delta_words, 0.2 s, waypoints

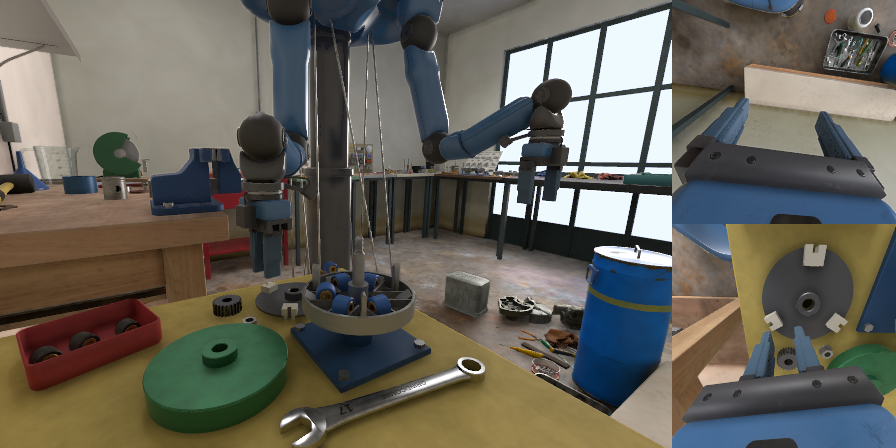R -123 189 525, -1 100 -1, 68 0 -73, 30. L 477 86 732, 0 100 0, 88 0 48, 94. Base. Camera 248, 0 20 98, 100 -1 0

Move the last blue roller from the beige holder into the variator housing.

R right 80 away 60 cw 7 tipright 1 L right 0 B500500500
